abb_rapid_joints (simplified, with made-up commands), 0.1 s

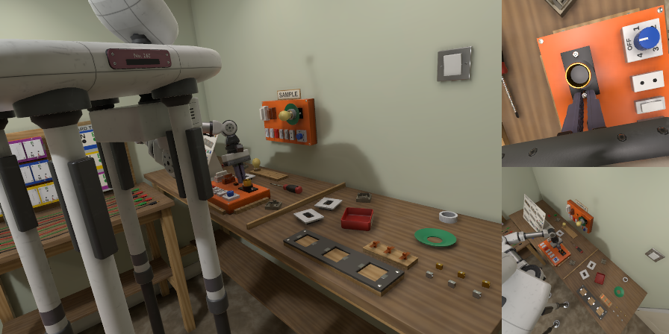R joints -79 104 94 126 68 74 -111, 596 59 79, -9 -20 -98, -92 38 0, 8. Torso joints 644. Base. Camera -395 -673 465, 80 54 -26, 53 -84 -13
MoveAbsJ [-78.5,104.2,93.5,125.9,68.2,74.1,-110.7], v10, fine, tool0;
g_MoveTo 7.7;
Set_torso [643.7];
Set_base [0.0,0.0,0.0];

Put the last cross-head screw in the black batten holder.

MoveAbsJ [-78.2,103.9,94.4,125.8,68.9,73.7,-110.9], v40, fine, tool0;
g_MoveTo 0.0;
Set_base [-0.1,0.1,0.0];
